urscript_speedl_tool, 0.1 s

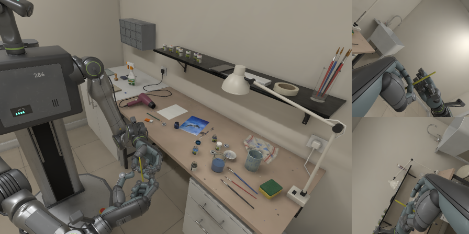R -83 483 441, 6 -19 98, 100 0 -6, 14, tips 20 34 128, 21 78 130, 7 52 88, -11 48 79, -25 46 71. L -82 525 469, -23 9 -97, -97 -3 23, 0, tips 21 -45 128, 22 -62 130, 8 -53 75, -12 -51 67, -27 -50 61. Camera 795, 3 53 85, 100 -6 0

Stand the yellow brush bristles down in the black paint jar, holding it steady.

speedl(in_tool([-0.002, -0.006, 0.068, -0.01, -0.03, 0.04]), a=5) # right
rq_move(238) # right
set_thumb([0.000, 0.025, 0.000]) # right
set_index([0.000, -0.021, 0.000]) # right
set_middle([0.000, 0.000, 0.000]) # right
set_ring([0.000, 0.000, 0.000]) # right
set_little([0.000, 0.000, 0.000]) # right
speedl(in_tool([0.000, 0.000, 0.000, 0.00, 0.00, 0.00]), a=5) # left
rq_move(255) # left
set_thumb([0.000, 0.000, 0.000]) # left
set_index([0.000, 0.000, 0.000]) # left
set_middle([0.000, 0.000, 0.000]) # left
set_ring([0.000, 0.000, 0.000]) # left
set_little([0.000, 0.000, 0.000]) # left
